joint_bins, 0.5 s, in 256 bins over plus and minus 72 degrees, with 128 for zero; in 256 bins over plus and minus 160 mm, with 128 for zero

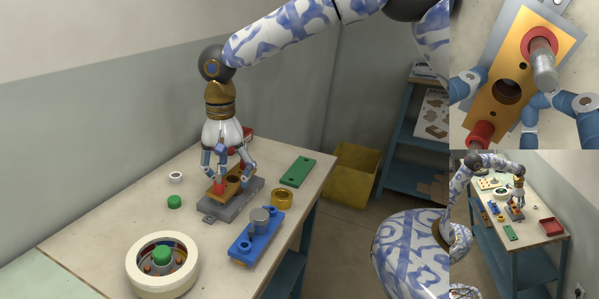R joints -8 35 7 86 -4 64 16, 549 112 49, -7 -1 -100, 100 -1 -7, 30, tips 0 -46 146, 5 10 139, -6 10 140. Torso joints 465. Base. Camera 252 610 431, 46 -75 -47, -86 -52 0

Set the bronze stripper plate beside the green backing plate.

129 129 129 122 129 137 127 28 128 128 128 128 128 128 128 128 128 128 128 128 128
